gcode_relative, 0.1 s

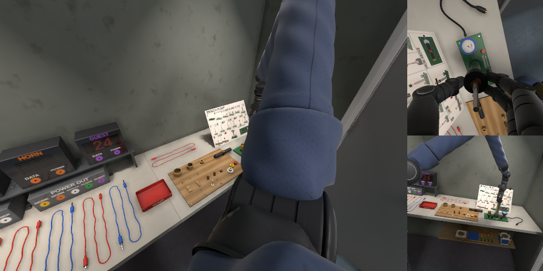R 288 -1029 201, 0 0 -100, -73 69 0, 39, tips 0 -32 176, 15 31 178, -15 28 178. Base. Head -57 33. Camera 101 -85 701, 45 -70 -55, -84 -54 0

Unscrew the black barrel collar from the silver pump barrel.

G91 G1 X-0.1 Y0.7 Z0.0 A0.1 B0.1 C11.8 S23.3
